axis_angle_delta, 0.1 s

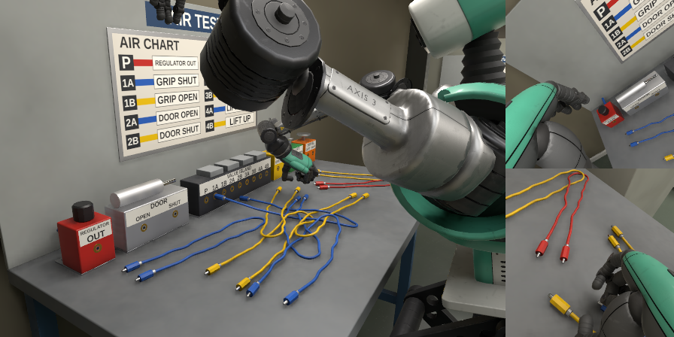R 546 -297 45, 20 -31 -93, -86 -51 -1, 20, tips 16 23 106, 17 72 107, 6 44 74, -10 40 66, -21 39 60. L 470 238 487, 0 0 -100, -100 0 0, 96, tips 15 12 123, 21 -106 124, 4 -106 125, -13 -107 122, -28 -104 102. Base. Camera 39 727 404, 54 -80 -27, -83 -56 0

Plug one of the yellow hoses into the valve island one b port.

right position: 0.0 -0.4 -0.2; rotation: -0.69 -0.08 0.72 0.1; gripper: 2.1; thumb: 0.0 0.0 0.0; index: 0.0 0.0 0.0; middle: 0.0 0.0 0.0; ring: 0.0 0.1 -0.1; little: 0.1 0.0 -0.1
left position: 0.0 0.1 0.0
base: 0.0 0.0 0.0
